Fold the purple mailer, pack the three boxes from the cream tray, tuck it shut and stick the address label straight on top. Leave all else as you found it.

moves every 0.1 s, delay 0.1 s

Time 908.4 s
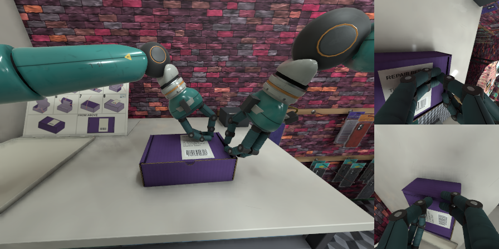C523 R527542317465589530507535407014t500483645i512516647m488512645e610492258 L512542332556583504582444506000t500509644i512500644m488500645e420501285

Rm500518506 L470505500
Rm500519506 L477505490
Rm500520506 L490506473
Rm500521506 L500506461
L503507456
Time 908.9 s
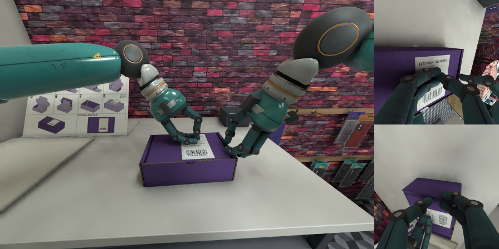C523 R528541318465589530507535407015t500483645i512517647m488513645e610492258 L504543323556583505582444506000t500509644i512500644m488500645e408503281

Rm500522507 L502506465
Ri500499500 L501506482
Rm500523507 Lt500498500
Rm500524506
hold
R501506501i500499499m500525506 L500498499t500500499i500493502m500497501
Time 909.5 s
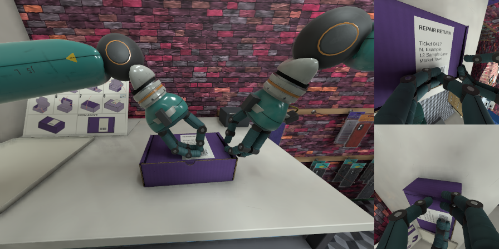C523 R528541318465589531507535407015t500483645i512517647m488513646e610492258 L504543314556583505582444506000t500509645i512500644m488500645e405504279

R501494501 L500487499t500509500i500484503m500488502
R501482500t500499500m500525506 L499475501t500518501i500479503m500479502
R500474498m500519503 L500469501t500519501i500478501m500481501
R503473496m500496498 L489474496501500502500i500485500m500485500
R509479491500501498500m500483496 L469481491503500506500t500505500i500492500
